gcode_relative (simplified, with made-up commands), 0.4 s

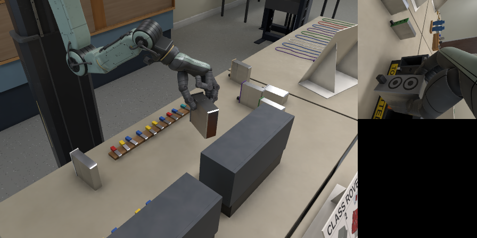R 581 172 236, 56 -18 -81, 29 96 -1, 34, tips 20 29 149, 31 81 150, 8 82 150, -14 52 67. Base. Camera 1099 -402 754, -59 54 -60, 68 73 0

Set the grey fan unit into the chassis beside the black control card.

G91 G1 X7.2 Y90.3 Z-3.8 A-0.2 B0.0 C12.1 S18.8
